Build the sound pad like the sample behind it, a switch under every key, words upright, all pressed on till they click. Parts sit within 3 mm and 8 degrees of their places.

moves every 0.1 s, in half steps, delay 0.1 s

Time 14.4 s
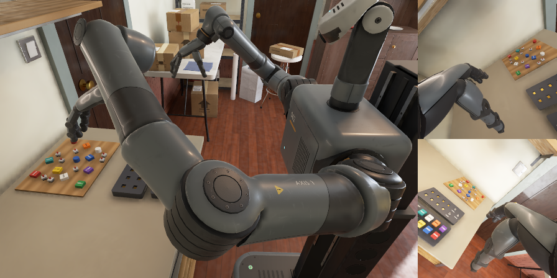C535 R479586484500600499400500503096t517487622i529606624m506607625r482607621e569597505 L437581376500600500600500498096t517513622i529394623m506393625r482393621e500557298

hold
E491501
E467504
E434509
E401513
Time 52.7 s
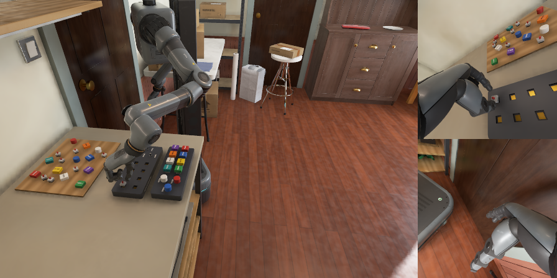C535 R400725671524597509410526464096t517487622i529606623m506607625r482607621e457599663 L425650405496600499597504523012t517473623i525434625m506456575r487460567e489598488

hold
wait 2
L500498498
hold
hold
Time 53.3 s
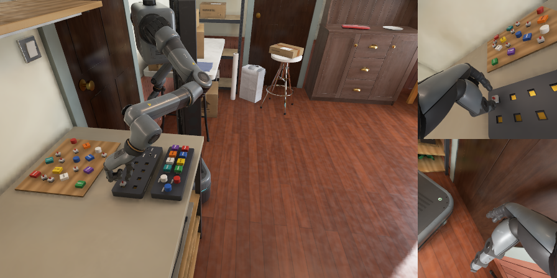C535 R400725671524597509410526464096t517487622i529606623m506607625r482607621e457599663 L425650404496600499597504523012t517473623i525434625m506456575r487460567e488598487

hold
Lt500495500i500506500
hold
Li500506500
Lt500496500i500506499
Lt500496500i500504500
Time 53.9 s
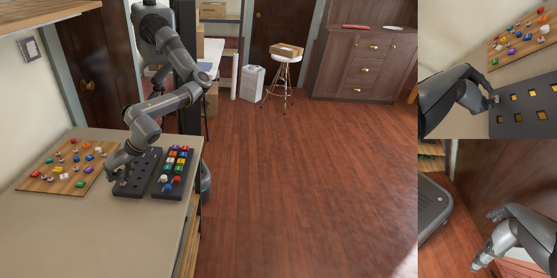C535 R400725671524597509410526464096t517487622i529606623m506607625r482607621e457599663 L425650404496600499597504523004t517469623i525440625m506456575r487460567e488598487

Lt500496500
Lt500499500i500501500
Lt500497499i500505498m500500498r500500498
L500504500t500499500i500501500m500499500r500499500
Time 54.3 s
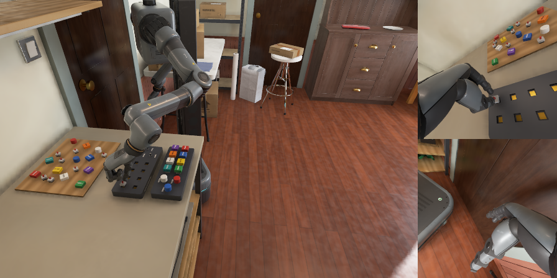C535 R400725671524597509410526464096t517487622i529606623m506607625r482607621e457599663 L425650404496600499597504523000t517465623i524444625m506456575r487460567e488598487

L500512502500502502500t500499500i500499500m500499500r500500501
L500516502m500500501r500500501
L500518500500498500500
L500520500500494500500
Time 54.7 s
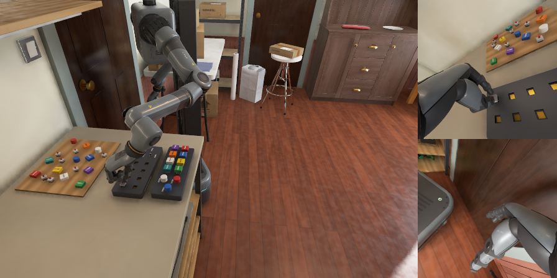C535 R400725671524597509410526464096t517487622i529606623m506607625r482607621e457599663 L425653405495600499597505522000t517464623i524444625m506456575r487460567e488599488

L502522501
L503526503
L504532501t500497499i500503499m500500498r500500498
L506538501501500498500m500500497r500500497
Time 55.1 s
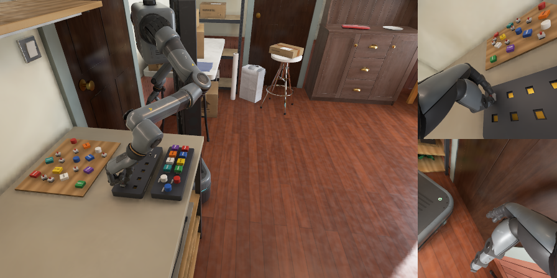C535 R400725672524597509410526464096t517487622i529606623m506607625r482607621e457599663 L425655405495600498597506524000t517465623i524444624m506456575r487460567e487600488

L506544501
L508548500m500500497r500500497
L508546500
L506534501m500500497r500499498
